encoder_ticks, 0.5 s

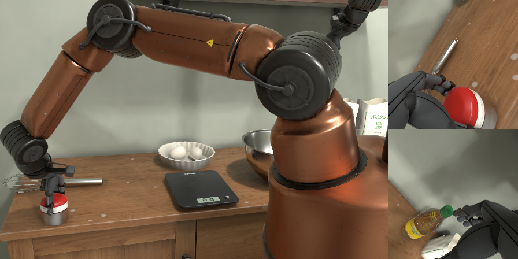R joints -18 25 -31 96 1 22 -13, 565 -261 1166, 0 0 -100, 100 0 0, 81, tips 13 -10 103, 18 89 104, 3 90 105, -11 90 102. L joints 45 59 -32 75 -99 -50 48, 380 581 847, 1 1 -100, -97 23 0, 55, tips 16 0 105, 20 -67 105, 5 -67 104, -9 -36 47. Torso joints 214. Camera -474 480 1280, 92 -26 -29, -26 -96 3
1839,2327,1693,3145,2058,2302,1895,81,13,-10,103,18,89,104,3,90,105,-11,90,102,2555,2723,1690,2898,917,1476,2594,55,16,0,105,20,-67,105,5,-67,104,-9,-36,47,214

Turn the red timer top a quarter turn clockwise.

1834,2330,1690,3143,2056,2303,1900,81,13,-10,103,18,89,104,3,90,105,-11,90,102,2565,2746,1688,2865,898,1457,2593,40,14,-31,102,19,-54,103,5,-54,101,-9,-35,47,214
